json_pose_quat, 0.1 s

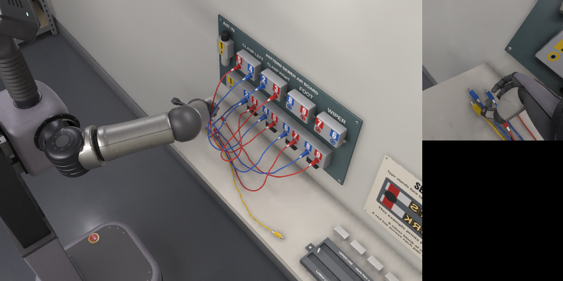R 556 -22 36, -7 30 -95, 97 22 0, 9, tips 14 24 90, 14 55 92, 5 36 62, -9 34 55. Base. Camera -62 -953 1269, 36 52 -77, 80 -60 -4
{"arm": {"position": [0.556, -0.022, 0.036], "rotation": [0.124, -0.616, -0.772, -0.097], "gripper": 0.009, "thumb": [0.014, 0.024, 0.090], "index": [0.014, 0.055, 0.092], "middle": [0.005, 0.036, 0.062], "ring": [-0.009, 0.034, 0.055]}, "base": [0.000, 0.000, 0.000]}

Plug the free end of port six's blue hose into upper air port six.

{"arm": {"position": [0.556, -0.023, 0.033], "thumb": [0.013, 0.024, 0.090], "ring": [-0.009, 0.034, 0.054]}}
